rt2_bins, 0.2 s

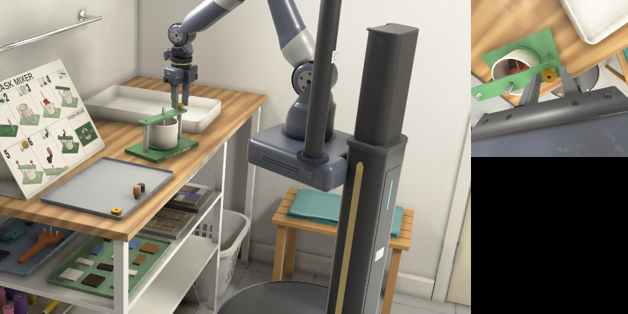R 468 134 137, 0 0 -100, 6 -100 0, 37. Base. Camera -926 1541 769, 59 -72 -38, -76 -65 7

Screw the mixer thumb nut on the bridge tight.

0 128 128 127 127 128 128 169 128 128 128
